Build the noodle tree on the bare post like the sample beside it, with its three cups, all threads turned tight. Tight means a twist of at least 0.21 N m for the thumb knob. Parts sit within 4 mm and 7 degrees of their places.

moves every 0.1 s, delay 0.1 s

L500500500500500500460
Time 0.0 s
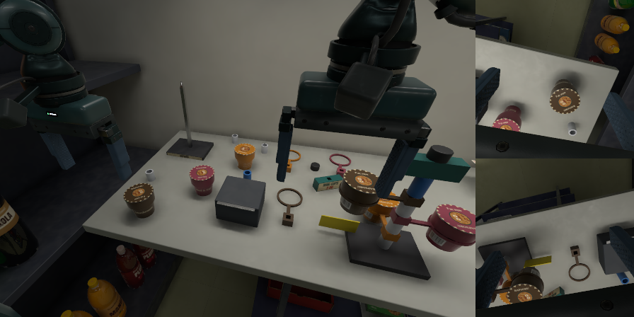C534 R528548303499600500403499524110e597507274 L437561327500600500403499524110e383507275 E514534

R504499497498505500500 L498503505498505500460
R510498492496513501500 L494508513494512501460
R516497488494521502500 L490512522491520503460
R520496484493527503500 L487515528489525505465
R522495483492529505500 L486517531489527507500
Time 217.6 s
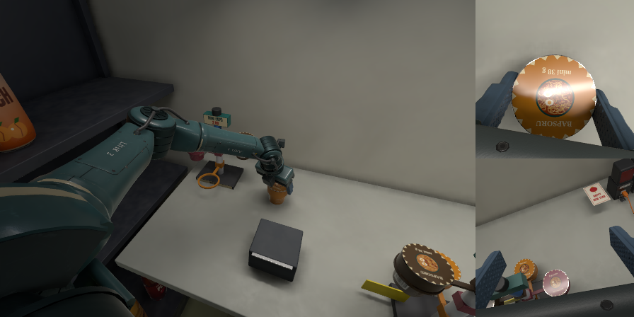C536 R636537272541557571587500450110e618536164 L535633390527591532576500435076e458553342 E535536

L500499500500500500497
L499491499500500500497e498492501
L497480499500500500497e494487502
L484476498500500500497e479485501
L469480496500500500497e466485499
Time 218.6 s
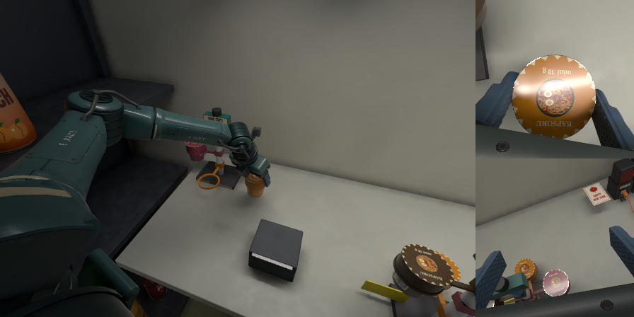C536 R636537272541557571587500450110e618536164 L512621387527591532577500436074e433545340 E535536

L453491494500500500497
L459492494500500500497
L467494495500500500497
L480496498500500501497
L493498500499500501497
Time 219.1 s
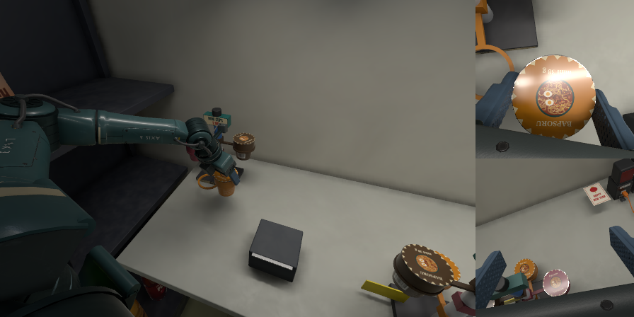C536 R636537272541557571587500450110e618536164 L489617383528590533577500436074e412544329 E535536

L500500500499500500497
L500500500500500500497
L499500500500500500497
L500500500500500500497
hold
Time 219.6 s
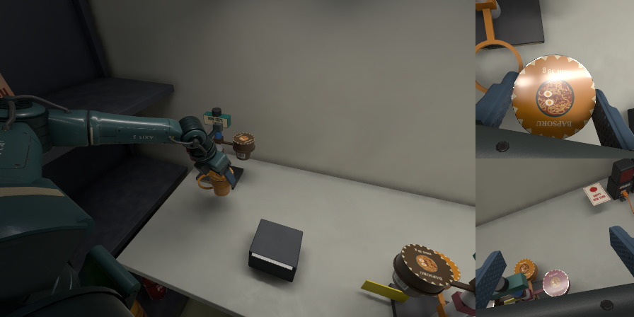C536 R636537272541557571587500450110e618536164 L487616383527591532576500435074e411544328 E535536

L495500507500500500497
L487500516500499500497
L480500524500499500497
L476500528501500500497
L477500527
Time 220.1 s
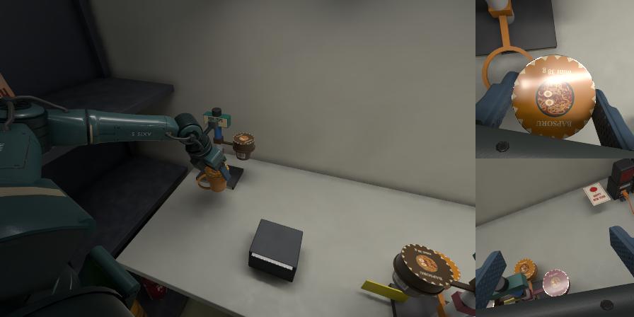C536 R636537272541557571587500450110e618536164 L482616389527591532577500436074e410544328 E535536

L480501524
L488508516
L495517507
L499523501
L501525500500500500497e507503505
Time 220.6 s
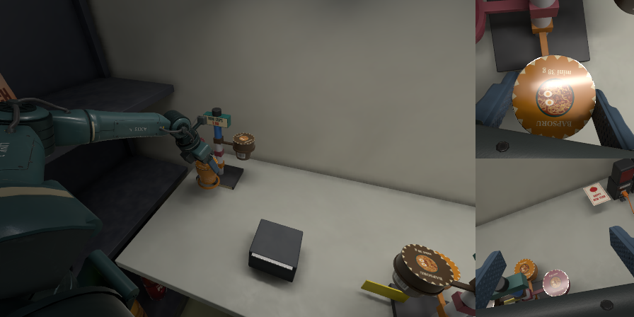C536 R636537272541557571587500450110e618536164 L473620400527591532577500436074e411545329 E535536

L500522500500499500497e507501505
L500517500500499500497
L500511499500500500497
hold
hold
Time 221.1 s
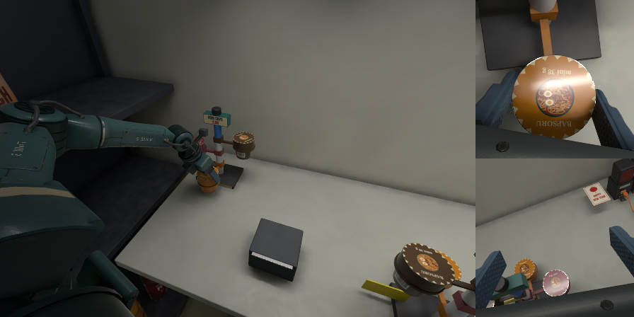C536 R636537272541557571587500450110e618536164 L473630399527591533577500436074e414546331 E535536

L500500500500500500522
hold
L500499500
hold
hold
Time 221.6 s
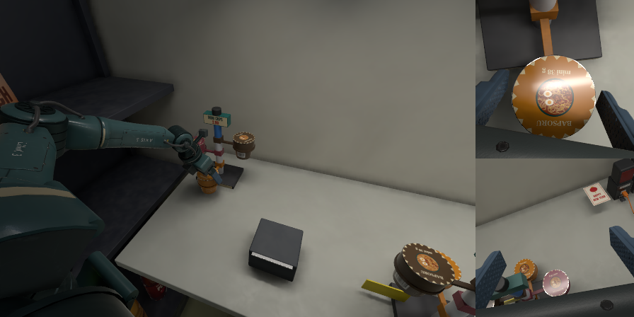C536 R636537272541557571587500450110e618536164 L473630399527591533577500436096e414546331 E535536

hold
hold
L497494497
L494485492
L491477486
L489473481
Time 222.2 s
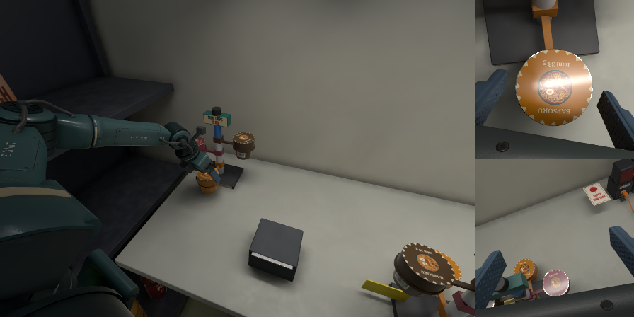C536 R636537272541557571587500450110e618536164 L471626397527591533577500436096e411545329 E535536

L490472475
L491472469
L491473467
L492474467
L493476470
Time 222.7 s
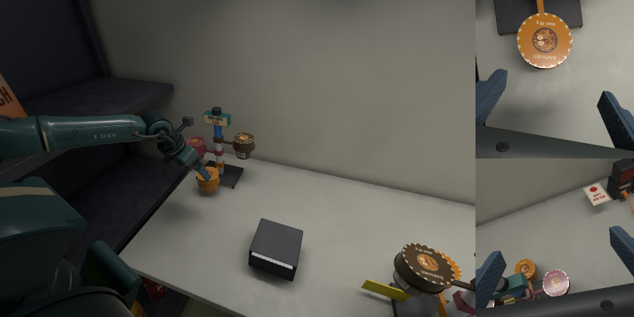C536 R636537272541557571587500450110e618536164 L466610381527590533577500436096e397544316 E535536

L495482476
L497489485
hold
hold
L501500500500501500500
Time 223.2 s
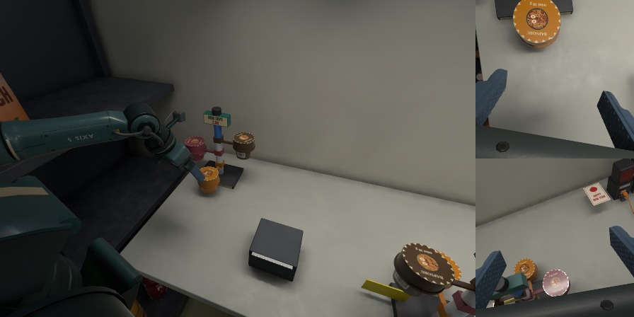C536 R636537272541557571587500450110e618536164 L464603373527590533577500437096e391545308 E535536

L500500500
hold
hold
hold
hold
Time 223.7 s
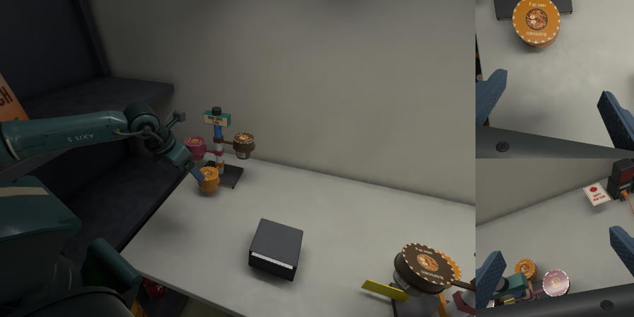C536 R636537272541557571587500450110e618536164 L464603373527590533577500436096e391545308 E535536

hold
hold
hold
hold
hold
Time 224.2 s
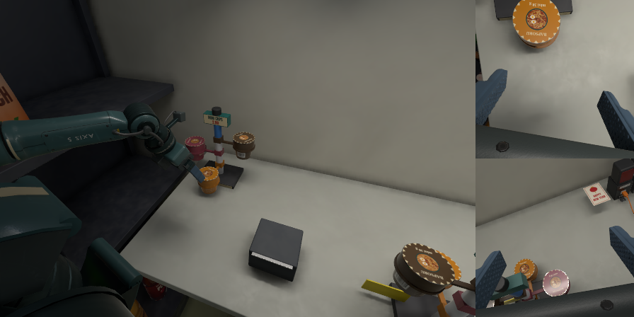C536 R636537272541557571587500450110e618536164 L464603373527590533577500436096e391545308 E535536

done
